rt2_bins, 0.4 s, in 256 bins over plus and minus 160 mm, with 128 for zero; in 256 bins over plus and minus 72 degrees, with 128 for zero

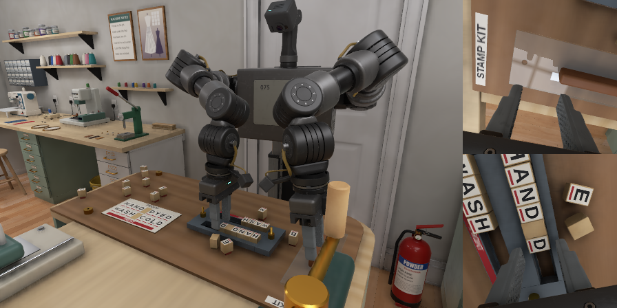R 594 -25 55, 1 -1 -100, 99 -12 1, 36. L 659 215 86, 4 14 -99, -99 13 -2, 40. Base. Camera 1159 269 433, -86 -40 -30, -41 91 -2

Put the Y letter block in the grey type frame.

0 109 63 152 129 128 125 171 128 128 128 128 128 128 161 128 128 128
